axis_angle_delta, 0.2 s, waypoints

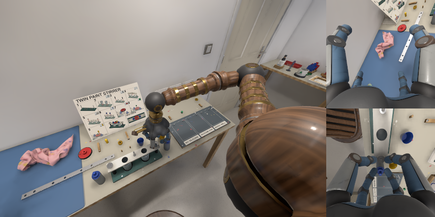R 470 -197 149, 3 0 -100, 73 -68 2, 39, tips 0 -28 179, 28 0 178, 0 30 179, -28 0 179. L 556 537 309, 66 -53 -54, -56 -82 12, 195, tips 0 110 179, 110 0 179, 0 -110 179, -110 0 179. Base. Camera 108 -38 756, 64 -35 -68, -48 -88 0

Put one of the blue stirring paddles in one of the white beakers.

right position: -0.6 -3.1 2.0; rotation: -0.02 -0.43 0.90 7.7; gripper: 3.3; thumb: 0.0 0.0 0.0; index: 0.0 0.0 0.1; middle: 0.0 -0.1 0.0; ring: 0.1 0.0 0.0
left position: 0.0 0.0 0.0; rotation: -0.26 0.28 -0.92 0.4; index: 0.0 0.0 0.0; middle: 0.0 0.0 0.0; ring: 0.0 0.0 0.0
base: 0.0 0.0 0.0
